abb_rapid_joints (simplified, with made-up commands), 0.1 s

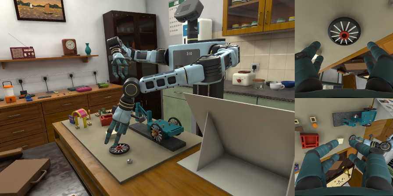R joints 102 78 -83 119 -62 74 136, 430 -202 292, 18 54 -82, 1 83 55, 21, tips 18 -19 131, 19 19 131, -19 19 131, -19 -19 131. L joints 82 20 -94 59 -89 59 79, 639 67 76, 24 -29 -93, 76 65 -1, 98, tips 19 57 131, 19 -57 131, -19 -57 131, -19 57 131. Torso joints 711. Base. Camera 979 729 404, -60 -77 -23, -78 62 -6
T_ROB_R: MoveAbsJ [101.9,78.0,-83.0,119.0,-62.1,74.2,136.3], v10, fine, tool0;
T_ROB_R: g_MoveTo 21.3;
T_ROB_R: Set_thumb [18.3,-18.6,131.0];
T_ROB_R: Set_index [18.6,18.9,131.2];
T_ROB_R: Set_middle [-18.6,19.0,131.2];
T_ROB_R: Set_ring [-18.6,-18.9,131.0];
T_ROB_L: MoveAbsJ [82.1,19.8,-93.5,59.1,-88.8,58.8,79.1], v10, fine, tool0;
T_ROB_L: g_MoveTo 98.4;
T_ROB_L: Set_thumb [18.6,57.2,131.2];
T_ROB_L: Set_index [18.6,-57.3,131.1];
T_ROB_L: Set_middle [-18.6,-57.4,131.1];
T_ROB_L: Set_ring [-18.6,57.0,131.4];
Set_torso [711.4];
Set_base [0.0,0.0,0.0];

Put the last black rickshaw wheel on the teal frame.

T_ROB_R: MoveAbsJ [99.5,78.9,-84.0,118.1,-60.0,67.2,147.6], v100, fine, tool0;
T_ROB_R: g_MoveTo 21.4;
T_ROB_R: Set_thumb [18.3,-18.7,131.0];
T_ROB_R: Set_index [18.6,19.0,131.1];
T_ROB_R: Set_middle [-18.6,19.1,131.1];
T_ROB_R: Set_ring [-18.6,-18.7,131.0];
T_ROB_L: MoveAbsJ [79.2,19.7,-90.7,55.5,-84.6,58.8,62.2], v150, fine, tool0;
T_ROB_L: g_MoveTo 98.9;
T_ROB_L: Set_thumb [18.6,57.4,131.2];
T_ROB_L: Set_index [18.6,-57.7,131.1];
T_ROB_L: Set_middle [-18.6,-57.8,131.1];
T_ROB_L: Set_ring [-18.6,57.4,131.3];
Set_base [0.0,0.3,0.0];
